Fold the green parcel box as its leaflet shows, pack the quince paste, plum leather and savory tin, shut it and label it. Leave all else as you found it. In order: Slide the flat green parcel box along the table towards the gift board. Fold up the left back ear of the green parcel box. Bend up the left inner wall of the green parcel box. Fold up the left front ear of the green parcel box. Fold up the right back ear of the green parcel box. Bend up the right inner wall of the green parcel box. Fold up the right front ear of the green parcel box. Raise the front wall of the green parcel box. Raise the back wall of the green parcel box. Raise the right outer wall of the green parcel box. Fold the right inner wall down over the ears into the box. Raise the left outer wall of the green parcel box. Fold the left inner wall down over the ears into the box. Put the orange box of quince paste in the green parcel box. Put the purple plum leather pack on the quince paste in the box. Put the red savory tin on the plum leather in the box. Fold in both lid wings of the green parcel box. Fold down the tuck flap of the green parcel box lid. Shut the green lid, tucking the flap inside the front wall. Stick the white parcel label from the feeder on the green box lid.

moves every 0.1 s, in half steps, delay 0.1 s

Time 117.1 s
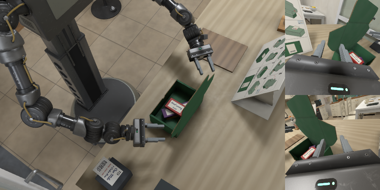C561 R503776352598518502502500400048e377740366 L555776423526518405404500473047e495740531

R568512503 L519512434
R552510499502500502495 L517508451500500500495
R528502503 L505502472
R507498509500502502488 L495496489502498500488
R493498513498506504500 L486498501504494500500
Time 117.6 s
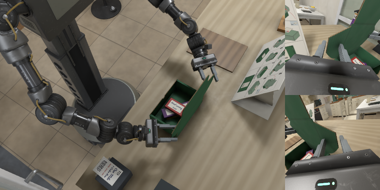C561 R514778353598518502502501400036e390739368 L558778412526518405404499473035e498739519

R488500517499512506490 L479500504508488503493
R488502521501520512490 L476502504512480505500
R489504527500528516493e474526534 L470504503516472506492
R489504531502532520500 L466504501517468508500
R489506533504534521488 L468506501517464510492
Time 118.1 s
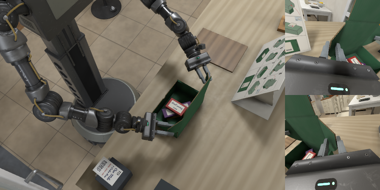C561 R511778357594529484483500401020e384744375 L553778414542529414410500456021e487746524

R493506533506536521500 L468504497517464510494
R495506530506538521495 L470506497517462512496
R499506532506536521500 L471506491517464514500
R501506528508538521497 L473506489517462514494
R503506526510538519500 L477504488516462516500
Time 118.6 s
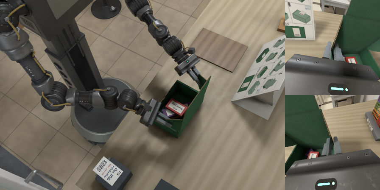C561 R510779365579545460455500411005e390749391 L546779413562545436428500431009e471751515

R502506518510536517503e561494552 L481506490514466516500
R503504512507522513500e544486504 L487504493509478511500
Re523480456
Re511474429
Re512470425
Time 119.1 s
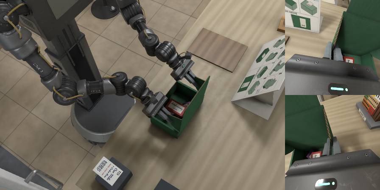C561 R511780367568554450441500420007e399746389 L543780412567554449440500420008e466751505

Re515466429
R500500502500500500500e517464433
Re520460438
Re522458442
Re524456446
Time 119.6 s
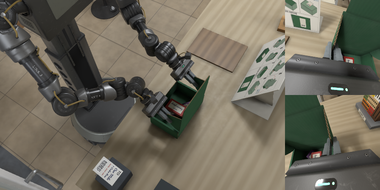C561 R510780368568554450440500420007e403736373 L543780412567554449440500420008e466751505

R500500500500500500493e525456450 L500500500500500500492
Re520466466 L498500498
R502500504 L496500496
R497504508495500493500 L494502501495498491500
R489508511488500483500 L487508509486498480500
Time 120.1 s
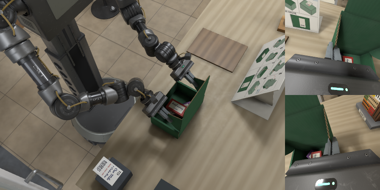C561 R511780368569552449440500420002e407730366 L542780411568552449440500420002e466751505

R483514512481500474500 L481512512481500472500
R483514512479500472500 L481514512479500470500
R485516512479500472500e515526554 L485514512479500472500
R487516513479502472500 L485516512479500472500
R487518511479502472500 L487518511479500472500
